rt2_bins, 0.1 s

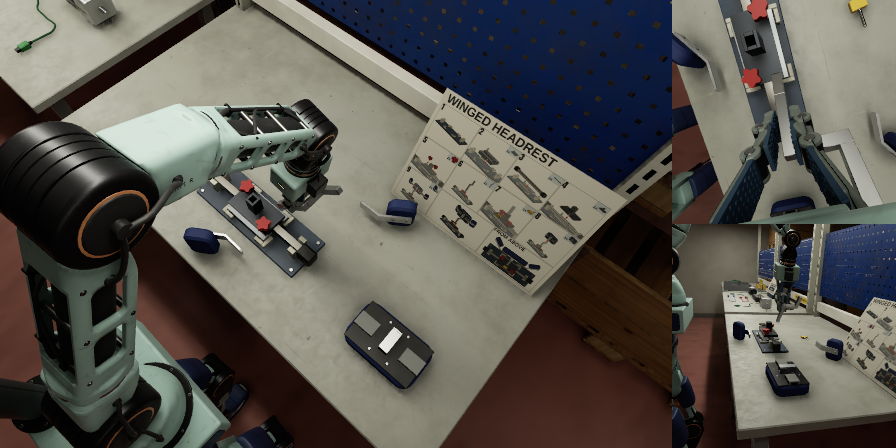R 474 109 1049, -1 20 -98, 100 1 -1, 13. Base. Camera 210 -247 1830, 33 30 -90, 68 -73 0

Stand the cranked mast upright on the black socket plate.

0 131 146 137 113 128 128 255 128 128 128
